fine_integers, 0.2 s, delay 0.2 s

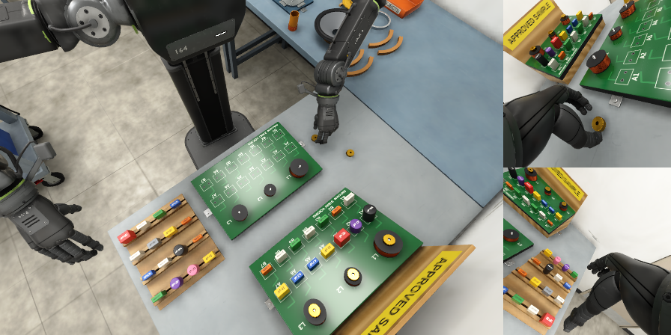R 455 -410 245, 0 0 -100, 99 14 0, 81, tips 13 -10 103, 18 89 104, 3 90 105, -11 90 102, -24 88 86. L 428 232 17, 0 0 -100, -92 38 0, 39, tips 13 -13 104, 20 -65 105, 6 -65 105, -8 -34 56, -18 -33 50. Base. Camera 658 -136 702, -32 15 -94, 48 88 -2
45504,-41000,24461,20550,23751,7,8060,1259,-1038,10329,1774,8900,10427,332,8963,10528,-1053,8992,10217,-2366,8786,8575,42787,23232,1699,17430,-26103,37,3910,1282,-1314,10425,1982,-6476,10515,559,-6490,10520,-830,-3380,5571,-1754,-3307,4967,0,0,0

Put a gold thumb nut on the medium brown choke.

45437,-40989,24504,20543,23745,6,8060,1252,-1034,10330,1776,8898,10428,330,8961,10529,-1056,8989,10218,-2368,8783,8577,42810,23096,1487,17301,-26211,28,3870,1294,-1306,10424,2063,-6494,10514,558,-6510,10567,-773,-3384,5530,-1806,-3308,4920,-9,-15,-2
